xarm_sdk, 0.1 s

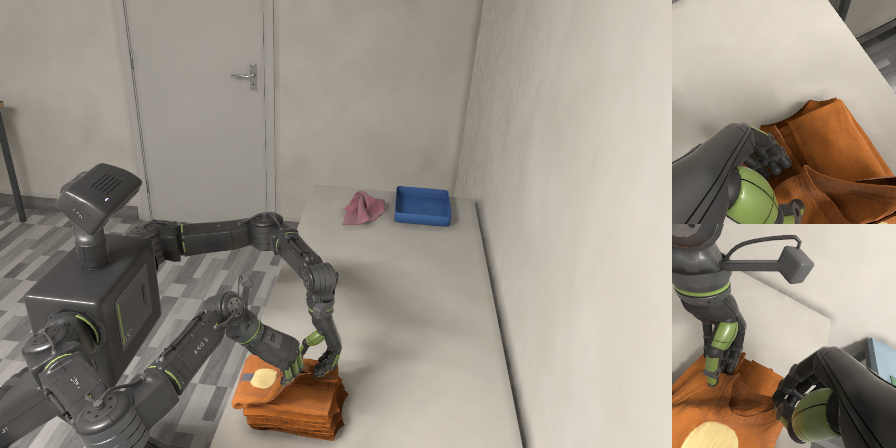R 472 -90 962, -1 24 -97, 100 1 -1, 0, tips 15 48 120, 21 56 124, 4 57 124, -12 55 121, -28 56 109. L 513 10 882, -52 -25 -82, -84 -1 54, 36, tips 15 -21 124, 21 -72 125, 4 -73 125, -12 -73 121, -28 -75 110. Base. Camera 671 -1021 1827, -9 88 -47, 99 12 4
right.set_servo_cartesian([471.7, -90.5, 961.6, -179.6, -13.9, 90.6])
right.set_gripper_position(0)
right.move_thumb(15.5, 48.2, 119.9)
right.move_index(21.1, 56.1, 123.8)
right.move_middle(3.6, 57.1, 124.1)
right.move_ring(-12.3, 54.6, 121.4)
right.move_little(-27.8, 56.2, 109.0)
left.set_servo_cartesian([513.4, 9.7, 882.4, 146.6, -11.6, -81.5])
left.set_gripper_position(321)
left.move_thumb(15.2, -21.4, 124.1)
left.move_index(20.7, -72.5, 125.1)
left.move_middle(4.2, -72.8, 124.9)
left.move_ring(-12.3, -72.9, 121.3)
left.move_little(-27.7, -74.8, 109.5)
base.move(0.0, 0.0, 0.0)

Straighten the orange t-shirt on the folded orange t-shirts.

right.set_servo_cartesian([471.8, -90.5, 961.7, -179.6, -13.8, 90.6])
right.move_thumb(16.8, 55.2, 116.8)
right.move_index(20.6, 50.0, 121.4)
right.move_middle(3.8, 54.3, 123.0)
right.move_ring(-12.3, 54.5, 121.4)
right.move_little(-27.7, 56.2, 109.1)
left.set_servo_cartesian([508.4, 10.1, 882.3, 146.5, -11.6, -81.5])
left.set_gripper_position(314)
left.move_thumb(15.2, -20.4, 124.1)
left.move_index(20.7, -73.5, 125.1)
left.move_middle(4.2, -73.8, 124.9)
left.move_ring(-12.3, -71.9, 121.3)
left.move_little(-27.7, -73.8, 109.5)
